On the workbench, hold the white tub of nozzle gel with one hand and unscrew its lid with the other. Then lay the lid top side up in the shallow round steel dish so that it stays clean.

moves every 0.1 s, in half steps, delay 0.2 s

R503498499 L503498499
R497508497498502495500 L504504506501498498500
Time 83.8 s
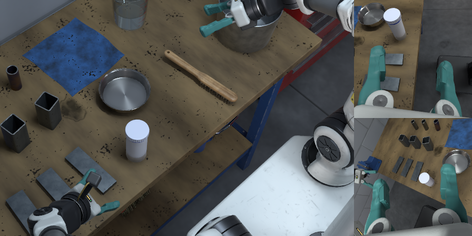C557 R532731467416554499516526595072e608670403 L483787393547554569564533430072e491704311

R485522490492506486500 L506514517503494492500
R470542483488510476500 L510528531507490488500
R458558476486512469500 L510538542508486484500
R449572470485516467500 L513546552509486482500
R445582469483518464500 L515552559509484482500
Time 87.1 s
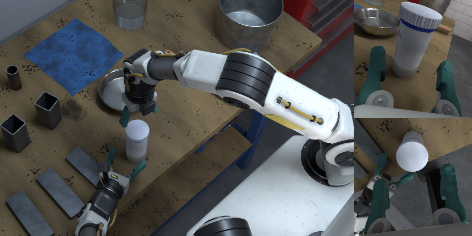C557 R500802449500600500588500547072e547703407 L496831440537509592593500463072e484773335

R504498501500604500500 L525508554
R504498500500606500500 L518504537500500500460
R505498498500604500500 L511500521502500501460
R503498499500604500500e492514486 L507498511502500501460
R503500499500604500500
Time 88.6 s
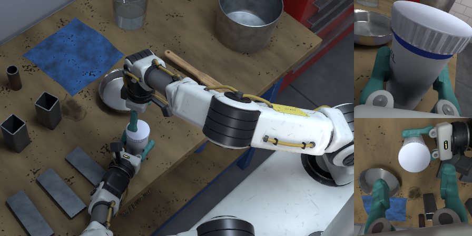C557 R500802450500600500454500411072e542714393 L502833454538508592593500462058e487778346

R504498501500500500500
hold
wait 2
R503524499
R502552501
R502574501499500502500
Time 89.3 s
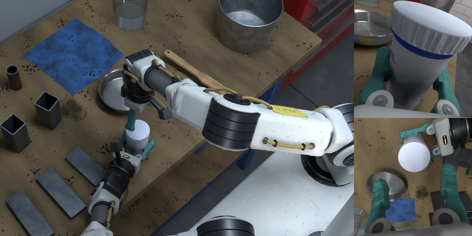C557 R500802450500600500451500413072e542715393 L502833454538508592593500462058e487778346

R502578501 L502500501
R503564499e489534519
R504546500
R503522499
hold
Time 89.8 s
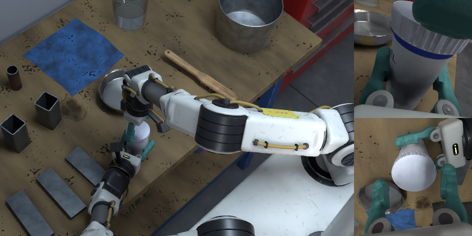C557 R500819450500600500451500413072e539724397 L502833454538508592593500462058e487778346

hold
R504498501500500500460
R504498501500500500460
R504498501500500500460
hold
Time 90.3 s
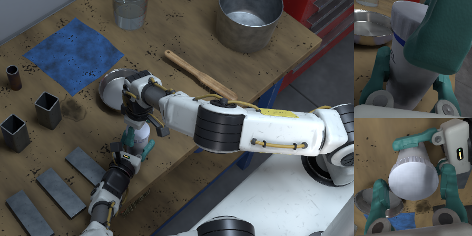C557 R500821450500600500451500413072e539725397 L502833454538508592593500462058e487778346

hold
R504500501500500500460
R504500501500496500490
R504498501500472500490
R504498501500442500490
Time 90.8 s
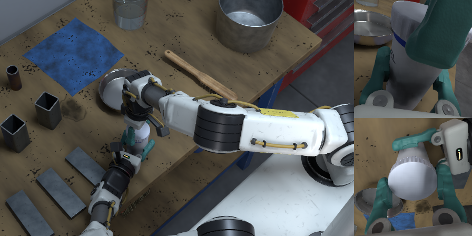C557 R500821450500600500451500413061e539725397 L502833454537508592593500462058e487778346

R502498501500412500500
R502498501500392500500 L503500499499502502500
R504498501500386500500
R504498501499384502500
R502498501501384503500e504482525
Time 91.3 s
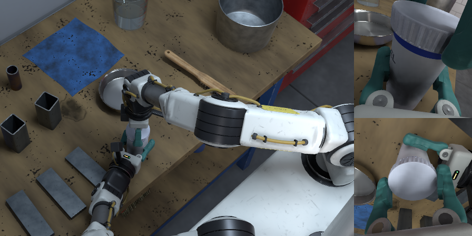C557 R500820450500600500531500405061e539722399 L502833454537509592593500463058e487778346

R502498501502384501500
R502498501502386501500
R502498501499386502500
R504498501499386502500
R502498501499384502500
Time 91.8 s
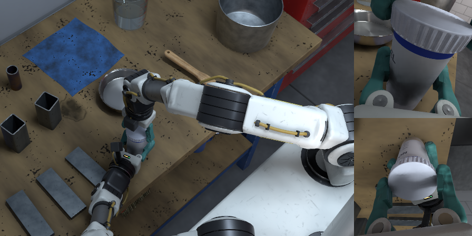C557 R500820450500600500593500464061e540718404 L502833454537508592593500463058e487778346

R502498501502384501500e506484530 L503500499500500500500
R502498501502384501500
R504498501499384502500
R504498501499386502500e506492519
R504498501499386502500e502498507
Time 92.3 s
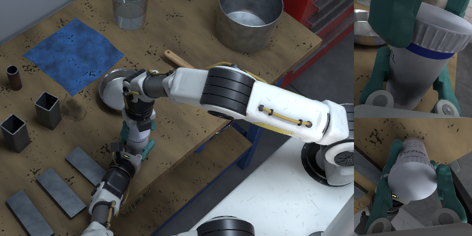C557 R500820450500600500581500559061e542714411 L502833454537508592593500463058e487778346

R502498501500384500500
R502498501500384500500e499502502
R504498501499386502500e499502502
R504498501499386502500
R504498501500384500500e501500503
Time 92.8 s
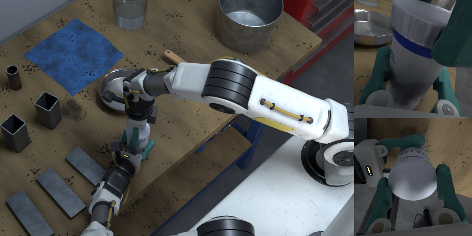C557 R500820450500600500495500600061e542713412 L502833454537509592593500463058e487778346

R502496501500386500500e499504497
R504496501500386500500e498504495
R504494501500386500500e501500498
R504494501500388500500e500500500
R504490501500412500500
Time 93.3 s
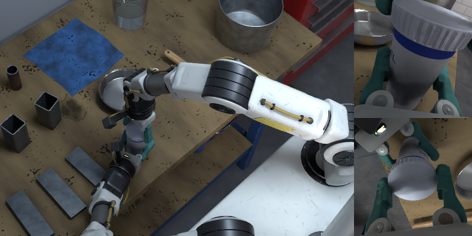C557 R500820450500600500409500542061e542713412 L502833454537509592593500463058e487778346

R502488501500442500500
R503492499500472500500
R502496501499490502500
hold
hold
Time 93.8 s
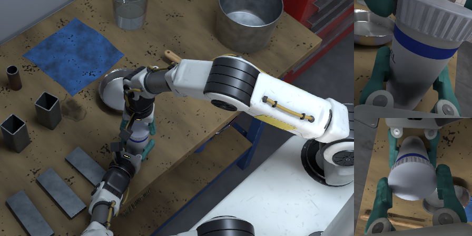C557 R500818450500600500400500507061e543712413 L502833454537508592593500463058e487778346

hold
R504478500e501494485
R504462500500508500500e503486475
R503466499500544500500
R503486499501582498500
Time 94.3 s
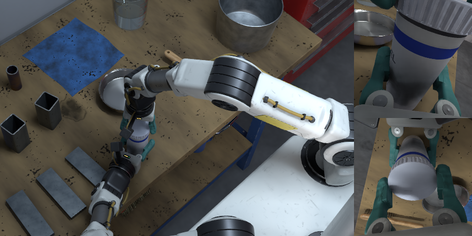C557 R500815450499600499400499509061e544710410 L502833454537508592593500463058e487778346

R503498499501606498500
R501498503500606500500
R501492522500580506500
R499484544500548511500
R498484570498534516500
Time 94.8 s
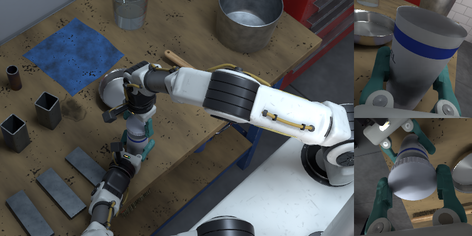C557 R500813451499600500434499575061e542712405 L502833454537508592593500463058e487778346

R496492586497534520500
R495502594498536523500
R492510595498536523500
R493518593496536522500
R494526590494536521500
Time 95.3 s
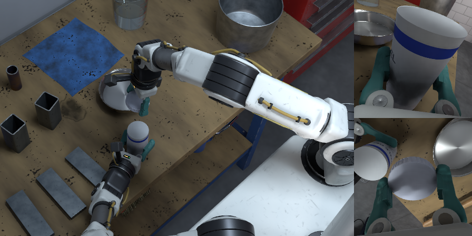C557 R498812471484599501460493592061e543714418 L502833454537508592593500463058e487778346

R495536583494536523500
R495546577494536523500
R495554564491536524500
R496558552490534522500
R498554535490530520500
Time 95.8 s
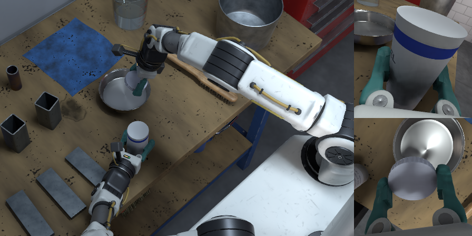C557 R496822491467594502491495600061e546727435 L502833454537509592593500463058e487778345

R499542521494522515500
R502524507
R502508501499504504500
R503500499
hold
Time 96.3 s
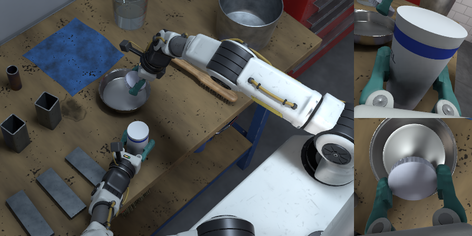C557 R496831497458591503508500600061e549735441 L502833454537508592593500463058e487778346

hold
hold
hold
R501498496
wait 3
R494528500
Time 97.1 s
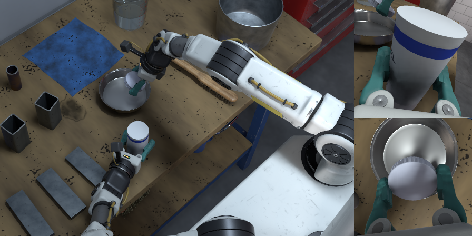C557 R496831496458591503508500600061e549735441 L502833454537508592593500463058e487778346

R487556500
R489564500
R494550500
R496530499
R494520500
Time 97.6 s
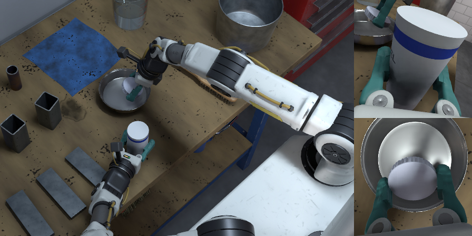C557 R493841496458591503508501600061e550747443 L502833454537509592593500463058e487778346

R494512500
R494514500
R496510500
R498506499
hold
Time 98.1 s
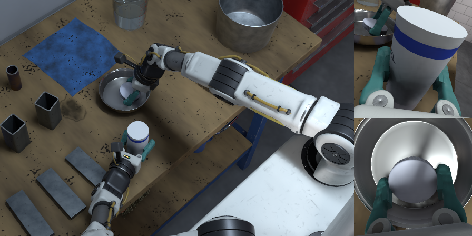C557 R491845497458591503508501600061e552753443 L502833454537508592593500463058e487778346

hold
R501502498502500501511 L502500501500500500514
hold
hold
hold
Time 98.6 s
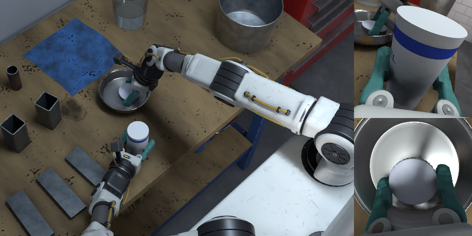C557 R491845497458591504508500600061e552753443 L502833454537508592593500463058e487778346

R503498499
hold
R505486498 L497496484
R511462498 L487494461
R518434496 L476488433
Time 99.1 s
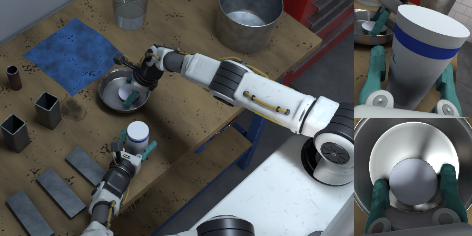C557 R491845497458591504508500600072e552752443 L502834453537509592593500463072e487778345

R525410495 L467482411
R529396496499500508500 L462468401492500504500
R529392496501500522500 L465450406479502509500e469412418
R527404497502500530500 L474442426472502511500e469396435
R522426498502498529500 L487444455471502510500
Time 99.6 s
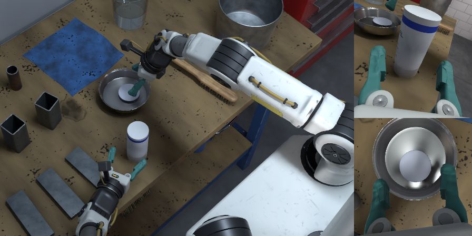C557 R496824496452588504508500600072e550727442 L493827433536515592593500463072e481766327

R515452501501498522500 L495460479478502507500
L500478494
L501492498497500501500
R501498498
hold
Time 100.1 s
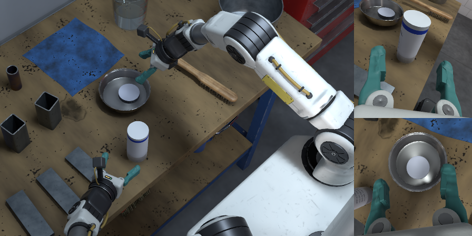C557 R499814496439579505508500600072e555717444 L491819427536530588593500463072e478751322

hold
hold
hold
R504500500 L504498500
R504498500
R504498500
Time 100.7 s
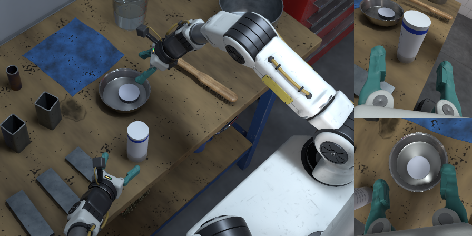C557 R499814496439579505508500600072e555716444 L491819427535530589593500463072e478751322

hold
hold
hold
hold
hold
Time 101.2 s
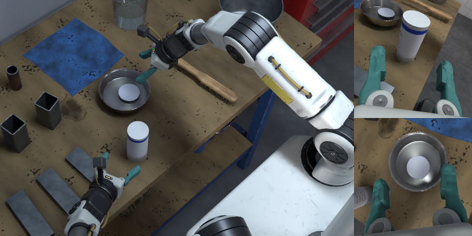C557 R499814496439579505508500600072e555716444 L491819427536530589593500463072e478751322

hold
hold
hold
hold
hold
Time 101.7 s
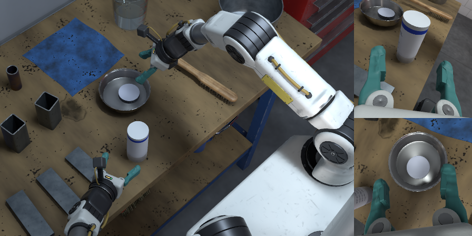C557 R499814496439579505508500600072e555716444 L491819427536530589593500463072e478751322

done
